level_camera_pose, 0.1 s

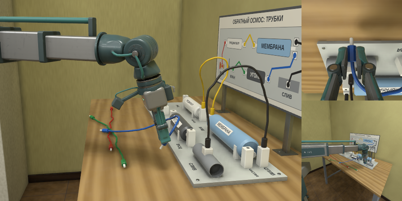R 36 263 735, 26 97 5, -20 0 98, 13. Base. Camera 1209, 0 22 97, 100 -1 0
R509566434526597505480500598013 B500500500

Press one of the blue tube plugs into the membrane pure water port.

R515565439537593500500500600000
